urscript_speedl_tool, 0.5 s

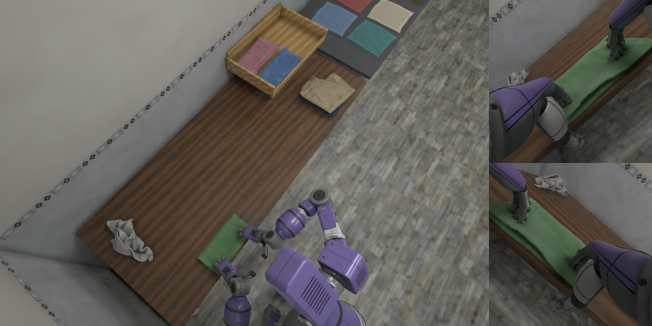R 52 1560 269, -5 100 3, -88 -6 47, 66, tips 15 6 124, 21 88 125, 4 88 126, -13 88 122. L -57 1560 121, -4 100 4, 67 6 -74, 67, tips 15 -6 124, 21 -88 125, 4 -88 125, -13 -88 122. Base. Camera 1583, 2 91 41, 100 -2 0

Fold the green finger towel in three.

speedl(in_tool([0.013, -0.069, -0.004, -0.02, 0.00, 0.00]), a=5) # right
rq_move(82) # right
set_thumb([0.000, 0.000, 0.000]) # right
set_index([-0.002, -0.003, 0.000]) # right
set_middle([0.000, 0.000, 0.000]) # right
set_ring([0.000, 0.000, 0.000]) # right
speedl(in_tool([0.013, 0.062, -0.003, 0.03, 0.00, 0.00]), a=5) # left
rq_move(79) # left
set_thumb([0.000, 0.000, 0.000]) # left
set_index([0.000, 0.000, 0.000]) # left
set_middle([0.000, 0.000, 0.000]) # left
set_ring([0.000, 0.000, 0.000]) # left
set_base([0.000, 0.000, 0.000])
